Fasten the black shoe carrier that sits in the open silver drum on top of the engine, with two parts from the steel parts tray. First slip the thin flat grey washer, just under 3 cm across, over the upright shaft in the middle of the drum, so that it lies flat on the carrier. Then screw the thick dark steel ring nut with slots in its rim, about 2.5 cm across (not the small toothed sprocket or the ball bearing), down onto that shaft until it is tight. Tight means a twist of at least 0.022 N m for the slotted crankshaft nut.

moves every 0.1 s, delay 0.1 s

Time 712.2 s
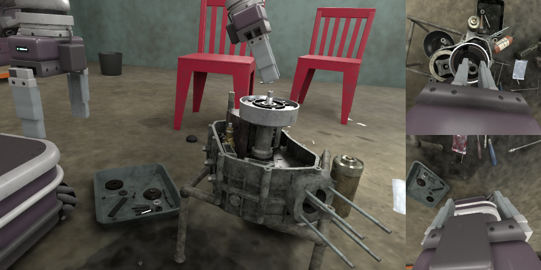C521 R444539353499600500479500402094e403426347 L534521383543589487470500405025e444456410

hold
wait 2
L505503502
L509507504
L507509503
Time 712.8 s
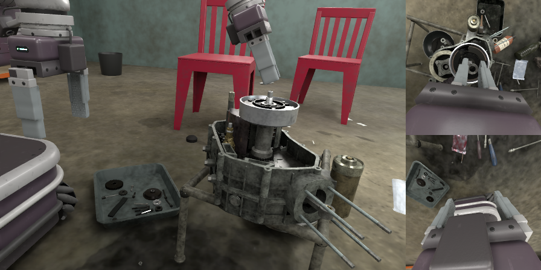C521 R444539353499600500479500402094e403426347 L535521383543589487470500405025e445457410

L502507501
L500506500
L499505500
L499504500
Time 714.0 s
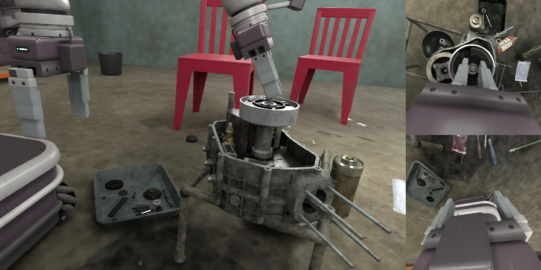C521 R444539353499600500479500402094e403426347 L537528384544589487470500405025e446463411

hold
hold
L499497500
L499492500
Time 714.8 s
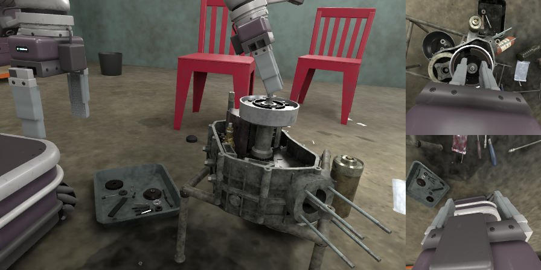C521 R444539353499600500479500402094e403426347 L536525384544589487470500405030e446461411

L499499500500500500487
hold
L499499500
hold
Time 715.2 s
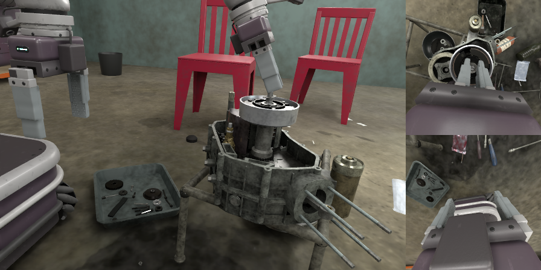C521 R444539353499600500479500402094e403426347 L536525384543589487470500405017e446461411

L499500500
L499503500
L499506500
L499508500
L499508500
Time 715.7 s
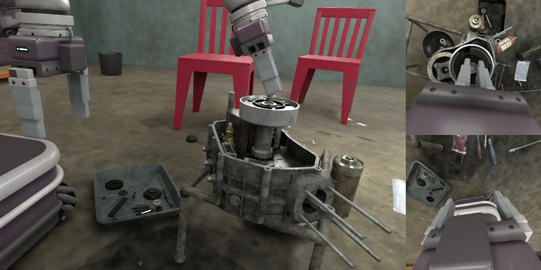C521 R444539353499600500479500402094e403426347 L536527384543589487470500405017e446462411

L499509500
L499513500
L499516501
L499517500
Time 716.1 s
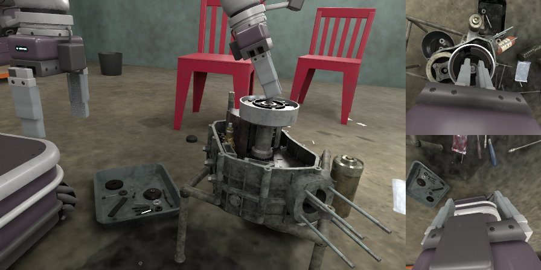C521 R444539353499600500479500402094e403426347 L536529384544589487470500405017e446463410

L498519501
L498519501
L498517501
hold
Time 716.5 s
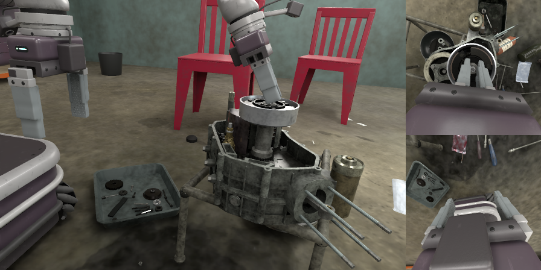C521 R444539353499600500479500402094e403426347 L537531384545588486470500405017e446464410

hold
L498504501
L497493501
L494482501
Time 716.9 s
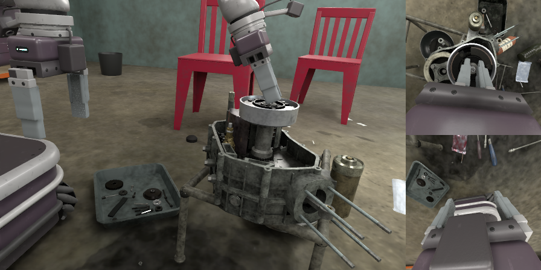C521 R444540353499600500479500402094e403426347 L536531384544589486470500405017e446464410

L492472502
L488476506
L485484511
L477488517
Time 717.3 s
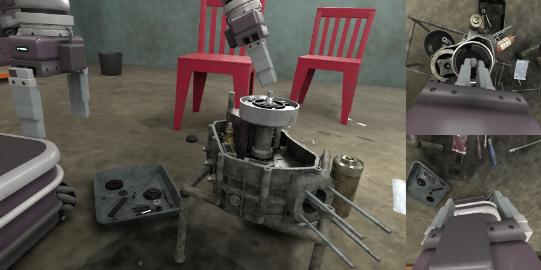C521 R444539353499600500479500402094e403426347 L533522386544589487470500405017e444455412

L469490523
L462492529500502500500
L457495532500505501508
L455496534500507501500
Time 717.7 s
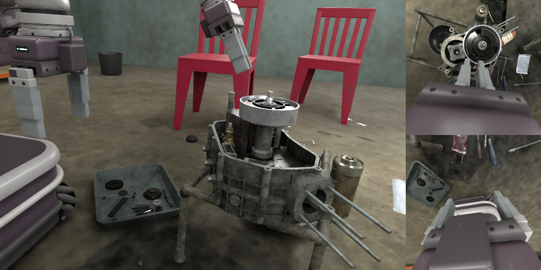C521 R444539353499600500479500402094e403426347 L517518398544589485467500406019e432435420

L455498534500509501516
L455500534500510501500
L455502533500510501510
L456507533500509500500
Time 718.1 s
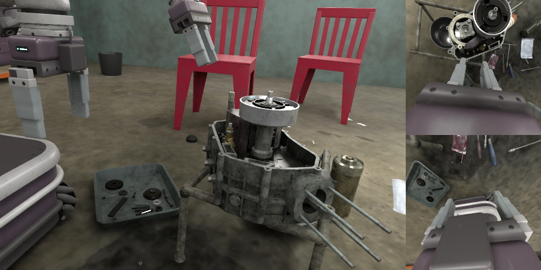C521 R444539353499600500479500402094e403426347 L499518413542589479455500411045e419426429

L458513533500509500510
L460521531500510501500
L463528528500510501510
L468536525500510500500
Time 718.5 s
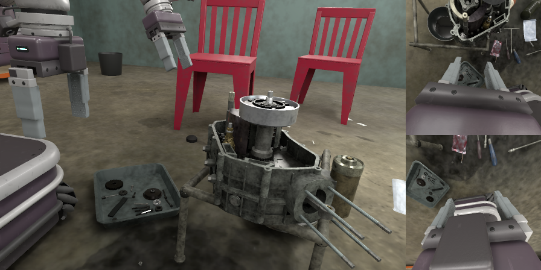C521 R444539353499600500479500402094e403426347 L483527427538588473443500418065e411428437

L474542522500510500509
L480547518500509500500
L484550514500509500506
L488552510500509500500
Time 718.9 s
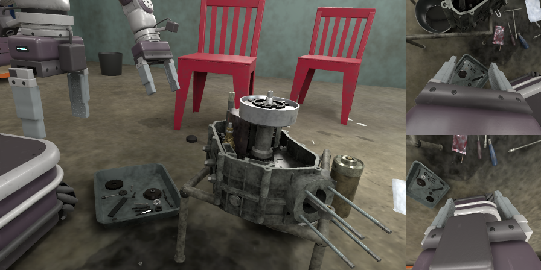C521 R444539353499600500479500402094e403426347 L474546435534588467432499427080e413441443

L491553508500509500500
L494553506500509499500
Re501500500 L496554505500509499500e519545512
L498554504501509499500
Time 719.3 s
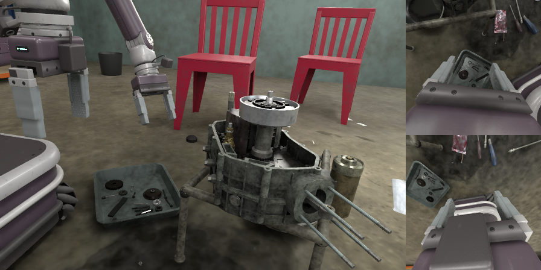C521 R444539353499600500479500402094e403426347 L471570438529588462422499437080e420460449

L498554504501509499500
L498553504500509499500
L498554504500509499500
L498554505501509499500
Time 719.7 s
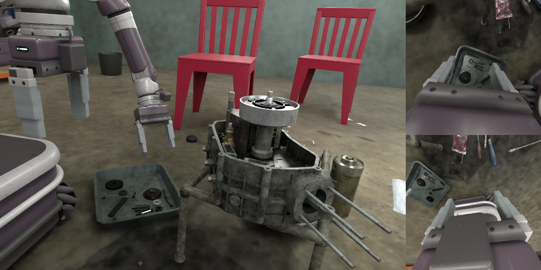C521 R444539353499600500479500402094e403426347 L470590439525588459415499447080e425476452

L498552505501509499500
L498545504501509499500
L498536503501509499500
L499525502501509499500
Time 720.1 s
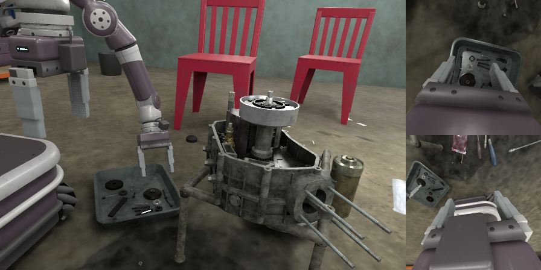C521 R444539353499600500479500402094e403426347 L469611441519587455408499460080e427498455

L499516501500509500500
L499509501
L500504501
L500501500501500499500
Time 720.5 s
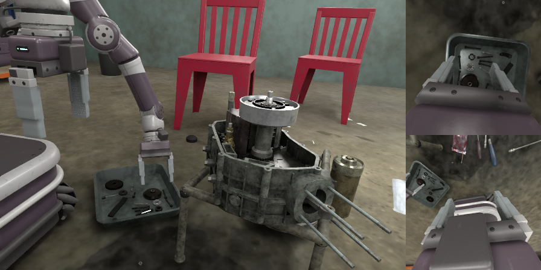C521 R444539353499600500479500402094e403426347 L469618442515587454405499469080e428507455

hold
hold
hold
hold
L503505496500499500477
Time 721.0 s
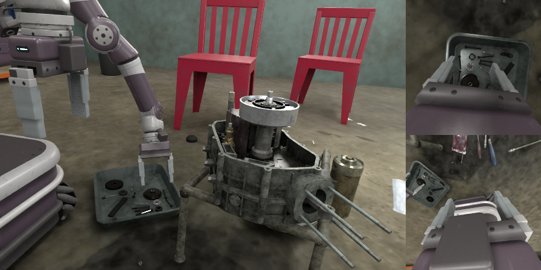C521 R444539353499600500479500402094e403426347 L469618442515588454405500469080e428507455

L505511491500499500460
L505515488500499500475
L506516487500498500472
L506518489
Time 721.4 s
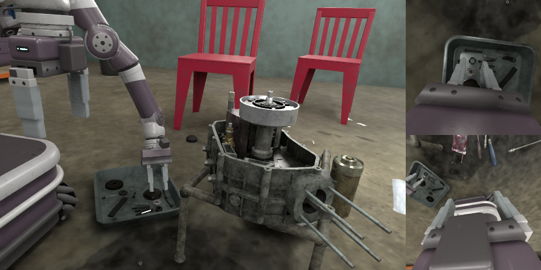C521 R444539353499600500479500402094e403426347 L471623438515587454405500468020e428512453

L505518491500498499500
Re501500500 L503517494e501517496
Re502500500 L502515497501498499500e502515498
L501513499
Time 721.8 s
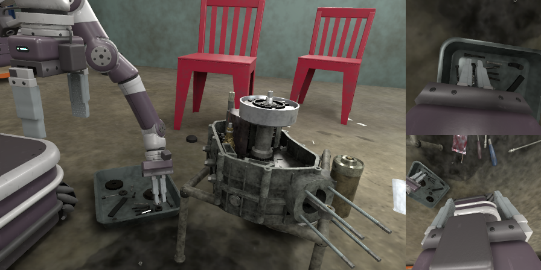C521 R444539353499600500479500402094e403426347 L472632434517587455406500465012e429522450

L500509500500499500500
L500506500
L500504500
hold
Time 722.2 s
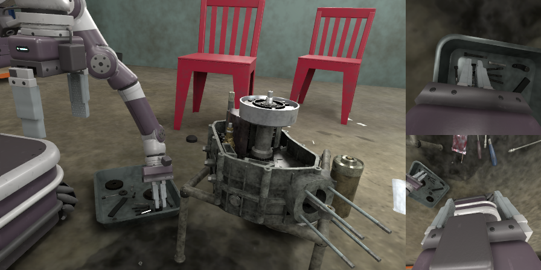C521 R444539353499600500479500402094e403426347 L473635434517587454407500464011e428526450

hold
L502501501
L504500501
L505500502
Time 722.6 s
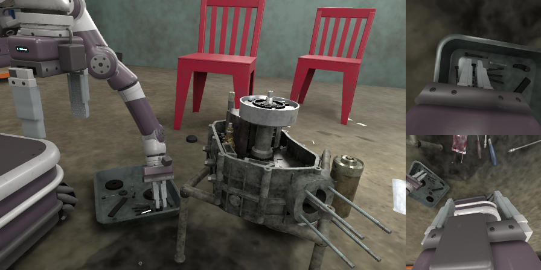C521 R444539353499600500479500402094e403426347 L473635434517587454407500464011e428526450

L505500502
L504498501
L501497500
L499497501
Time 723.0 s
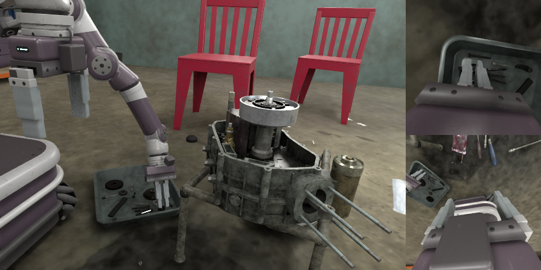C521 R444539353499600500479500402094e403426347 L475635435517587455407500464012e429526450

L497497501500500500517
L498498501
hold
hold
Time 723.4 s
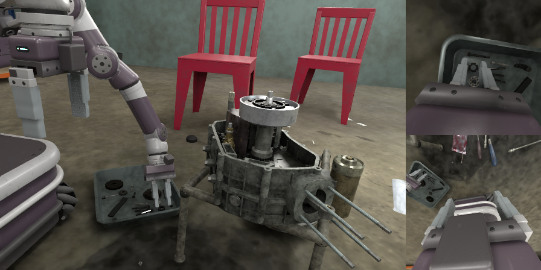C521 R444539353499600500479500402094e403426347 L474634435517587455407500464029e428526450

L500499500
L500503500
L500507500
L499505500
hold
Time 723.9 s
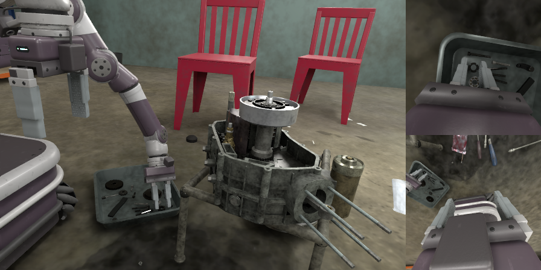C521 R444539353499600500479500402094e403426347 L474636435517587454407499464029e428528450

L500499500
hold
hold
L500499500500500499486
hold
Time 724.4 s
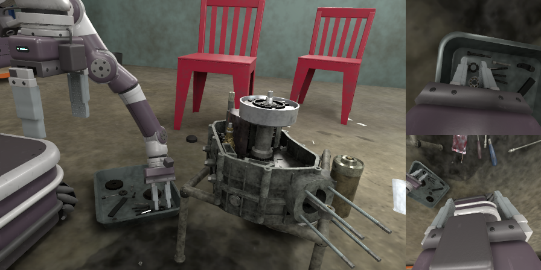C521 R444539353499600500479500402094e403426347 L474637435517587454407500464027e427529450

hold
hold
L500498500
L500496500
L500492500
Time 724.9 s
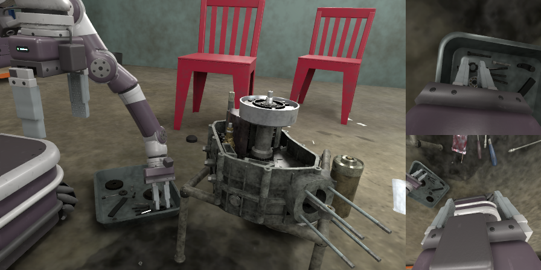C521 R444539353499600500479500402094e403426347 L474636435518587455407500464022e427528450

L499487499
L500482500
L500477500
L500475500
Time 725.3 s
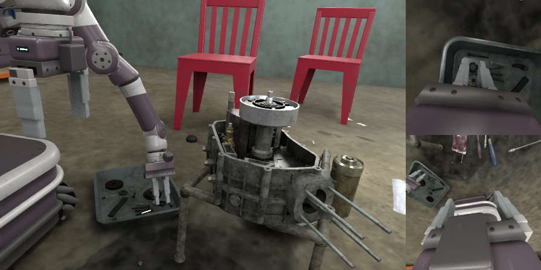C521 R444539353499600500479500402094e403426347 L474629435518587455407501464022e429520451

L500483499
hold
hold
hold
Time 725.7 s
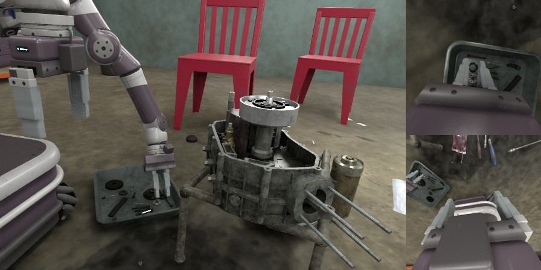C521 R444539353499600500479500402094e403426347 L474625435518587454407500464022e430515451

L501487501500495500500
L501474501500489500500
L501462501501487500500
L501456500500488501500
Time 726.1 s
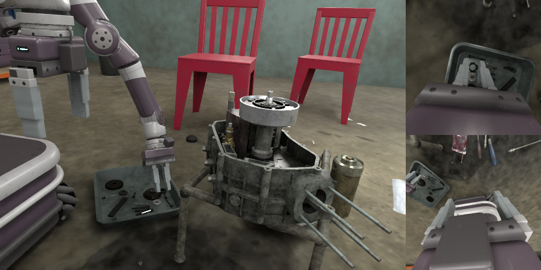C521 R444539353499600500479500402094e403426347 L474616435524588458412501453022e429505450

L501450500499488501500
Re500500499 L501447500499488500500e496447496
L501445500500488500500
L501445500500488500500
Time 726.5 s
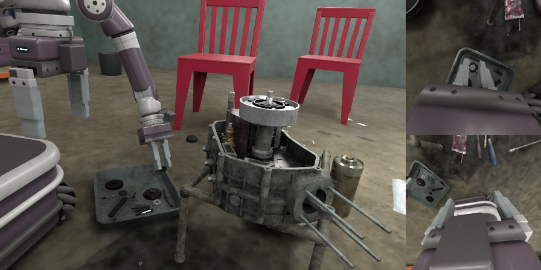C521 R444539353499600500479500402094e403426347 L475594436531587463422501437022e427482448

L501446501499488500500
L502445501499488500500
L501445500500487501500
L501445500500487501500
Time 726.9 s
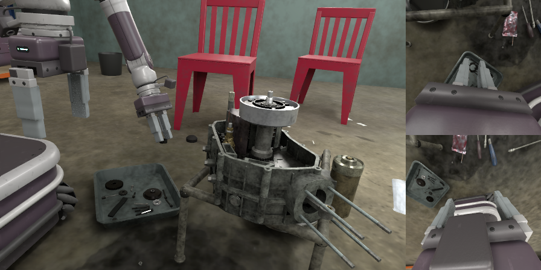C521 R444539353499600500479500402094e403426347 L475575436537587468433501426022e421467446

L502445500499488500500
L504445499499488500500
L507445496500488501500
Re499500500 L509446494500488501500e495453489
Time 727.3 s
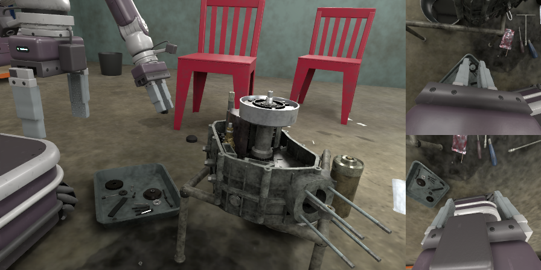C521 R444539353499600500479500402094e403426347 L477549436542587476450501413022e413442441

L513448490500488500500
L517450487500487500500
L522454483500487500500
L526459480500488500500
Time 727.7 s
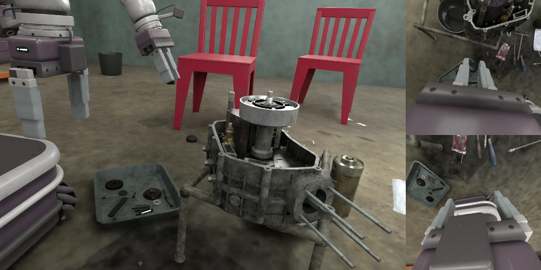C521 R444539353499600500479500402094e403426347 L483528430546588485468501405022e413424436

L527469479500490500500
L526478479500491500500
L526483479499491500500e513495486
L527487477499491499500
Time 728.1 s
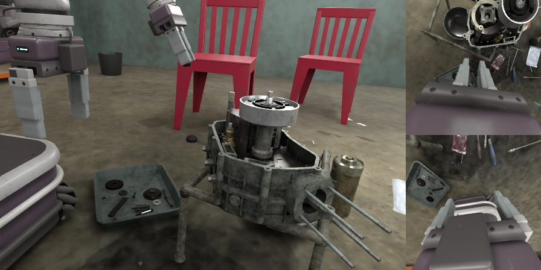C521 R444540353499600500479500402094e403426347 L494518421547588491481500402022e420416429

L529489477500490499500
L532492474500490499500
L536496471500488499500
L539498468500487499500
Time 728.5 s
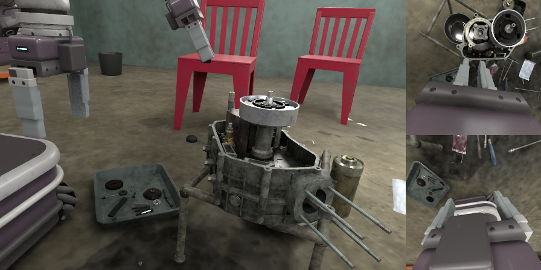C521 R444539353499600500479500402094e403426347 L507515409548588498496500400022e426422421

L541500467500487499500
L541501467500487499500
L541502467500487499500
L538504468500489499500
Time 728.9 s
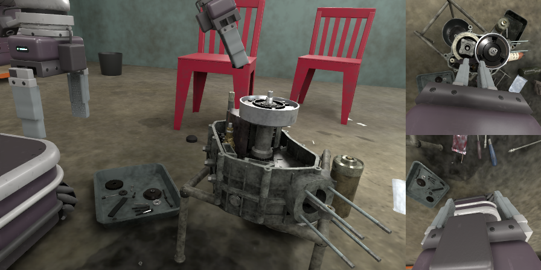C521 R444539353499600500479500402094e403426347 L524516395547588508515501401022e437437410

L532507472500492499500
L524509479
L515511488499499499500
L507511494
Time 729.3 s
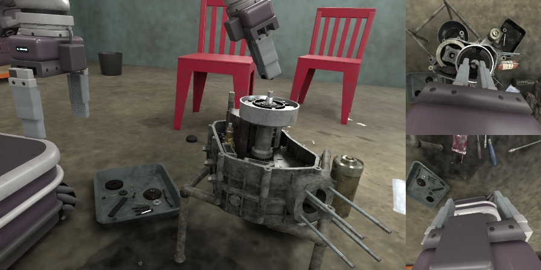C521 R444539353499600500479500402094e403426347 L534519386547588512523501403022e443454404

L502508498500500499500
L500505499
hold
hold
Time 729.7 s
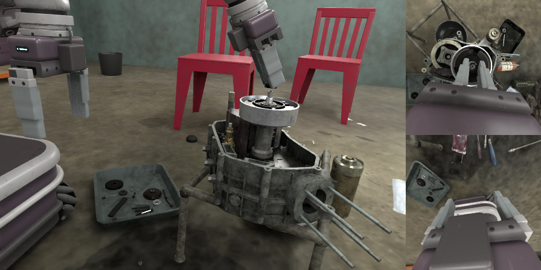C521 R444539353499600500479500402094e403426347 L535523385547587511523500403022e445461403

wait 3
L500502501
L500505501
L500506501
L499506500
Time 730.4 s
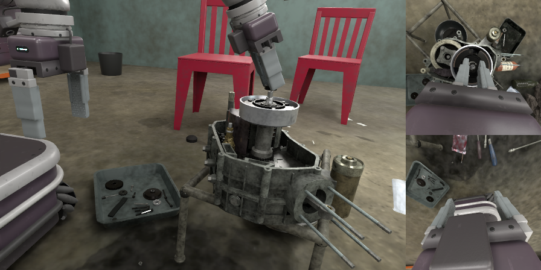C521 R444539353499600500479500402094e403426347 L536524385547587511523500403022e445462403

L499505500
L499505500
L499505500
L499505500
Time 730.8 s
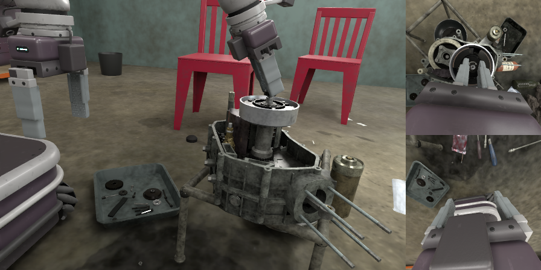C521 R444539353499600500479500402094e403426347 L536527385547587511523500403022e445463403

hold
L499500500
hold
hold
L499500500500508500500
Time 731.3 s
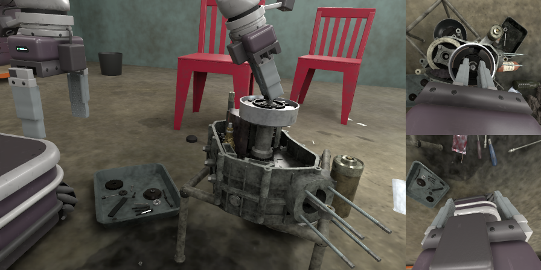C521 R444539353499600500479500402094e403426347 L536528385547587511523500403022e445464403

L499500499500516500500
L499500499500520500500
L499500499500520501500
L499500499500520501500
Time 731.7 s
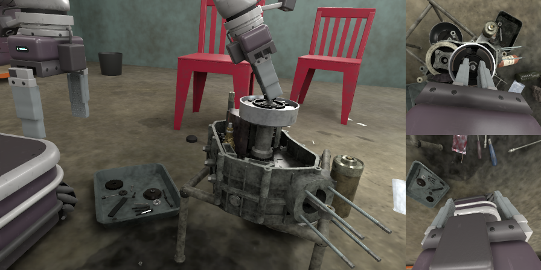C521 R444539353499600500479500402094e403426347 L536528385549587502504500400022e445458406

L499500499500520500500
L499500499500520500500
L499500499500520500500
L498500499500520500500
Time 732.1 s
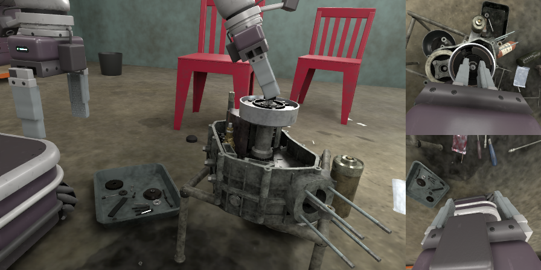C521 R444539353499600500479500402094e403426347 L536528384547587487474500403022e446455410

L498500499500520500500
L498500499501520501500
L498500499501520501500
L498500499500520500500
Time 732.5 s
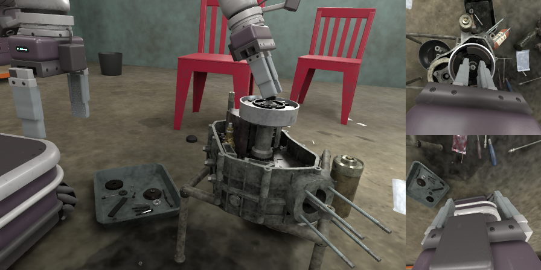C521 R444539353499600500479500402094e403426347 L536528384541587474447500415022e447457414

L498500499500519500510
L498500499500512500504
L499499500500503500500
L500499500500493500500
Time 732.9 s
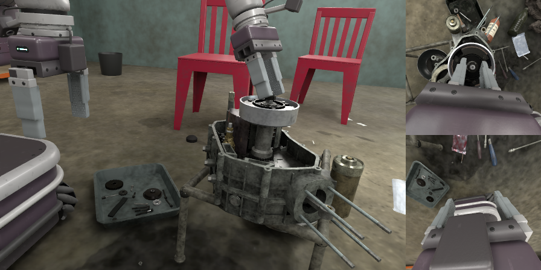C521 R444539353499600500479500402094e403426347 L535529383533587465427500431032e450463417

L500500501501486500500
L498501502501483500500
L497502502500483500500
L497502502500483499500
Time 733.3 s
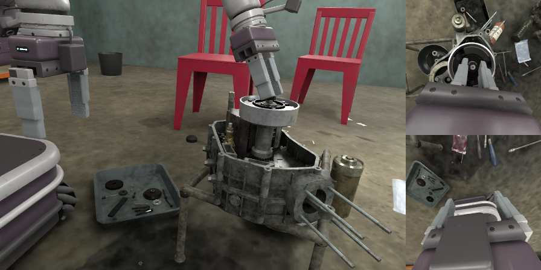C521 R444539353499600500479500402094e403426347 L535529384538588471439500420026e448459415

L496502502500484499500
L493500505501490500500
L490499507
L491499502500499500500
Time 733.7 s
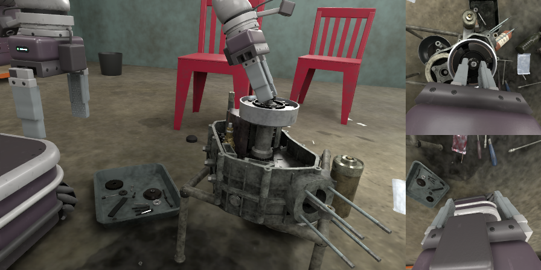C521 R444539353499600500479500402094e403426347 L534530385544587479457500410026e446454413

L496499496
L509499491
L518499490
L515499495
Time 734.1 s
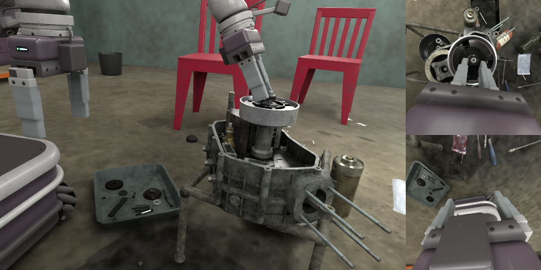C521 R444539353499600500479500402094e403426347 L534530384544587480459500409027e447457412

L506499503
L492499509
L481499509
L483499504
